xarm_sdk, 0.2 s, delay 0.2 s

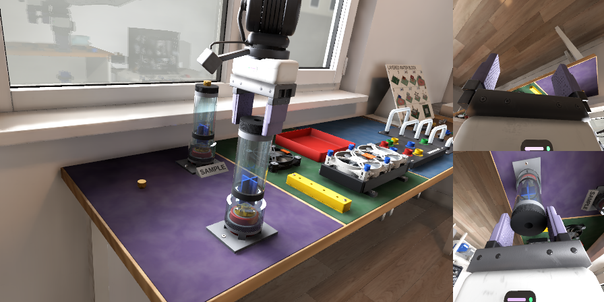R 224 -165 218, 0 0 -100, -67 -74 0, 58. L 523 165 284, 0 0 -100, 0 -100 0, 94. Base. Camera 752 -178 360, -93 -6 -36, -10 99 10
right.set_servo_cartesian([223.9, -165.3, 217.5, 180.0, -0.2, -41.9])
right.set_gripper_position(525)
left.set_servo_cartesian([522.9, 165.0, 284.2, -179.9, -0.1, 0.0])
left.set_gripper_position(850)
base.move(0.0, 0.0, 0.0)

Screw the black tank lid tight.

right.set_servo_cartesian([222.0, -165.1, 217.5, 180.0, -0.2, -41.3])
right.set_gripper_position(626)
left.set_servo_cartesian([521.7, 164.4, 283.7, -180.0, 0.0, 0.0])
base.move(0.0, -0.1, 0.0)
